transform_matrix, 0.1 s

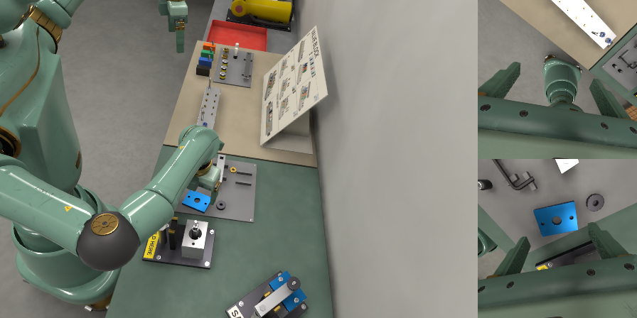R 501 -186 926, -1 0 -100, 87 -50 -1, 92. L 466 239 1146, 0 0 -100, 17 -98 0, 110. Base. Camera 447 -652 1653, 20 61 -76, 98 -16 13
right matrix: 0.498 0.867 -0.006 0.501 0.867 -0.498 -0.001 -0.186 -0.004 -0.005 -1.000 0.926; gripper: 0.092
left matrix: 0.985 0.173 -0.001 0.466 0.173 -0.985 -0.003 0.239 -0.002 0.002 -1.000 1.146; gripper: 0.110
base: 0.000 0.000 0.000

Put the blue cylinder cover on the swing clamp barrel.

right matrix: 0.501 0.866 -0.007 0.501 0.866 -0.501 -0.002 -0.185 -0.005 -0.005 -1.000 0.910
left matrix: 0.985 0.173 -0.001 0.466 0.173 -0.985 -0.003 0.239 -0.002 0.003 -1.000 1.146
base: 0.000 0.000 0.001
